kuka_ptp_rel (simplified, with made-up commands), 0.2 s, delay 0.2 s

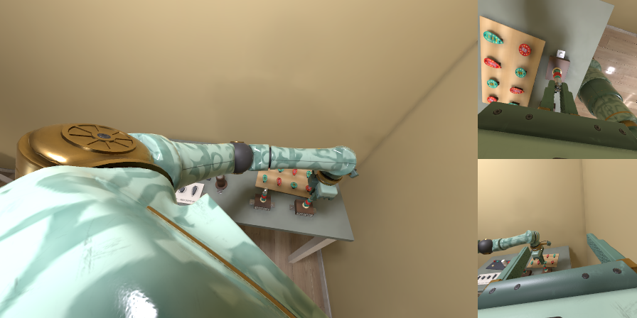R joints -18 33 37 141 -102 63 -49, 355 -279 444, 75 66 -7, 66 -75 1, 110. L joints 51 9 -61 71 84 -114 -144, 476 57 132, 0 -1 -100, -79 -61 1, 12. Torso joints 532. Base. Head 45 50. Camera 74 55 686, 45 46 -77, 71 -70 0

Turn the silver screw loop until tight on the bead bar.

L: PTP_REL {A1 0.03, A2 0.01, A3 -0.08, A4 0.03, A5 0.03, A6 -0.02, A7 -1.08}
L: GRIP(0.0)
